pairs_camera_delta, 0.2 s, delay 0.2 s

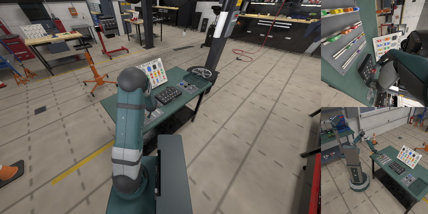R -20 -18 936, 57 21 80, -56 -61 56, 7, tips 18 31 107, 18 62 108, 6 45 66. Base. Head -90 47. Camera 817, 0 -69 -73

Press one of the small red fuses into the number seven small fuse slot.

position x=+17 y=-5 z=+54 rotation rx=-0.2 ry=+0.7 rz=+0.7 grip=-4 thumb thumb_x=+0 thumb_y=+2 thumb_z=-1 index index_x=+1 index_y=-4 index_z=-1 middle middle_x=+0 middle_y=-1 middle_z=+1 | base forward=+0 left=+0 turn_left=+0.0
